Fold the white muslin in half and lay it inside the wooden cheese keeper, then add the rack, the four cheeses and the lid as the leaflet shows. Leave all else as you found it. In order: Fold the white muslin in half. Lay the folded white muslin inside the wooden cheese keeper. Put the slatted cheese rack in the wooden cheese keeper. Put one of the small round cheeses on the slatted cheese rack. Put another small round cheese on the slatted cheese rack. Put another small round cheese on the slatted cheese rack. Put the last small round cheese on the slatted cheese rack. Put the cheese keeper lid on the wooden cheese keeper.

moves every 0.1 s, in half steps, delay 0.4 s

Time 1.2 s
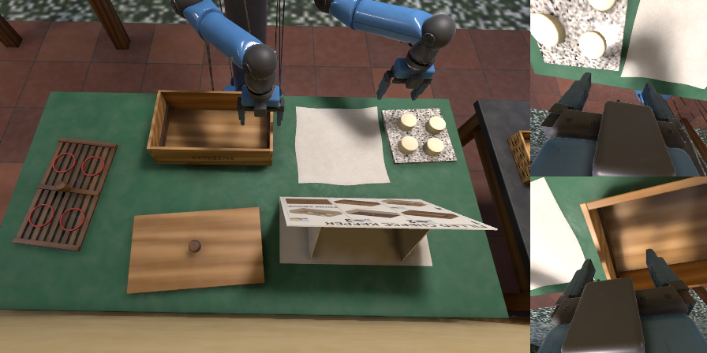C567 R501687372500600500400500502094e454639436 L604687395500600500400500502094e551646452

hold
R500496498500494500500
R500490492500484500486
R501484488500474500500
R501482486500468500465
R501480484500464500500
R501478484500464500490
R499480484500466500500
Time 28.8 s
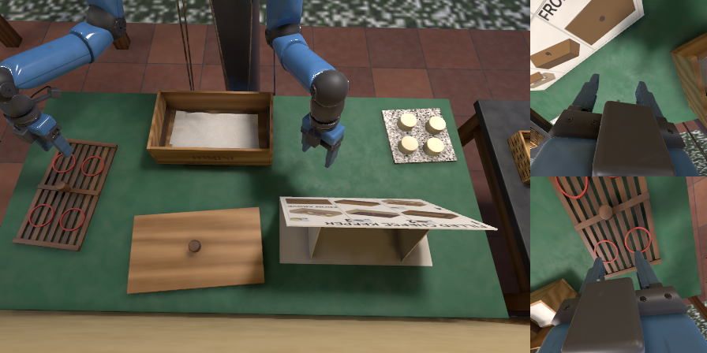C567 R359689348499599485405504531055e396648426 L539684341505599484429515569068e517655423

hold
hold
hold
hold
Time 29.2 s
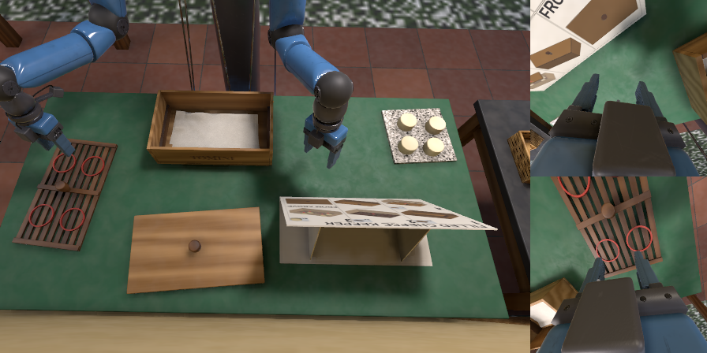C567 R362687348498599485405503530055e397648426 L541684341504599484429514569068e518655423

hold
R496498491500510500500
R491496477498522502500
R492490469498530502500
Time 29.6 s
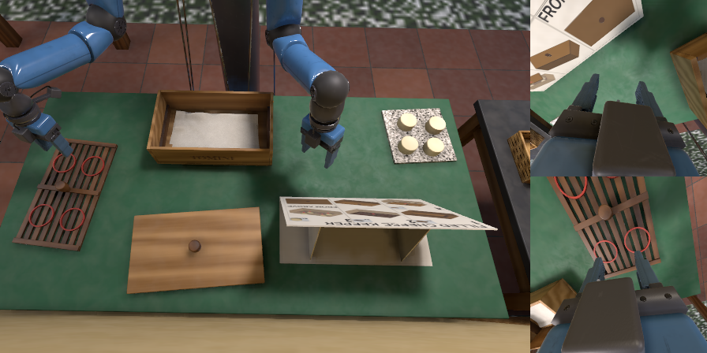C567 R360688348499599485405504531055e397648426 L540684341504599484429515569068e517655423

R493488465498534502500
R492496463497536505500
R493504465497536505500
R490512463498536502500
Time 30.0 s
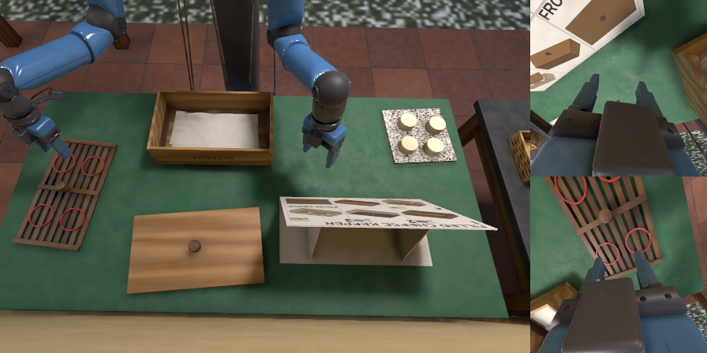C567 R360687345496599485409503541055e396647423 L540684341504599484429515569068e517655423

R488518462498536502500
R490522463499534504500
R493528467499530504500
R493532477498524502500
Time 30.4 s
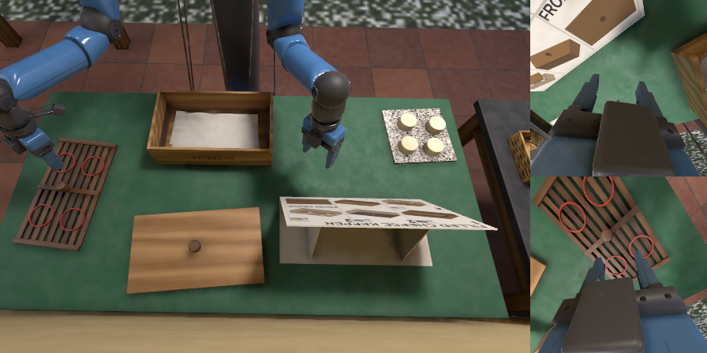C567 R358687337489598485423501564055e395644416 L541684341504599484429514569068e517655423

R498532488498518502500
R499518496498510502500
R500504500
hold
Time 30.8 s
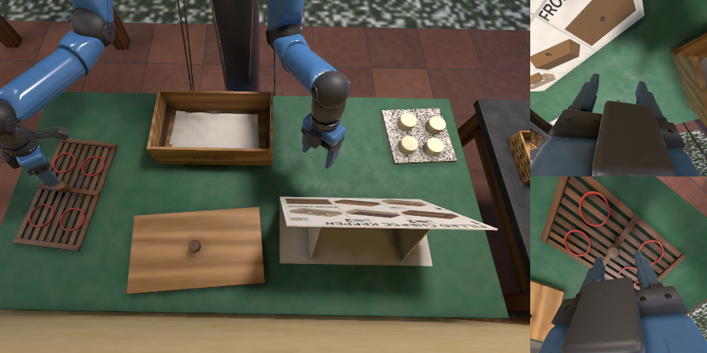C567 R356693329484598488441500581055e394640410 L540684341504599484429515569068e517655423

hold
R500500500
hold
hold
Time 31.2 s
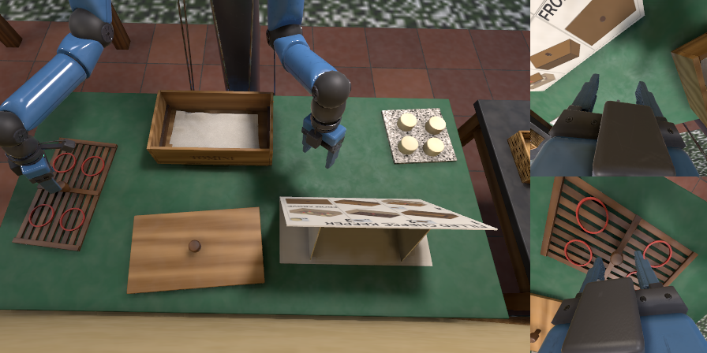C567 R356696328482598489447500585055e395640410 L540684341504599484429515569068e517655423

hold
hold
hold
R498498500
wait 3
R503518493502500500493
R504536489502498498491
